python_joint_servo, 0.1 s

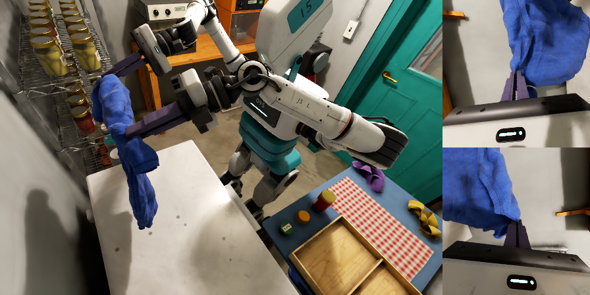R joints 151 28 -124 97 -106 50 -171, 637 -134 1341, 95 5 -31, 31 -39 87, 3. L joints 137 35 -105 88 84 -51 -38, 646 114 1343, 88 -27 -39, -41 1 -91, 5. Torso joints 345. Base. Camera 693 451 1646, -43 -52 -73, -82 56 9
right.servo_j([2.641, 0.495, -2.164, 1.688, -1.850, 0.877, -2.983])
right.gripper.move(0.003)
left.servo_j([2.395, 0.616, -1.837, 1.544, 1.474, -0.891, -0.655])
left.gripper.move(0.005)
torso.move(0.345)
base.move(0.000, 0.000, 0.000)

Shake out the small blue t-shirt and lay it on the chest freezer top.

right.servo_j([2.639, 0.497, -2.171, 1.703, -1.867, 0.874, -2.963])
left.servo_j([2.390, 0.623, -1.842, 1.565, 1.453, -0.884, -0.635])
left.gripper.move(0.000)
torso.move(0.370)
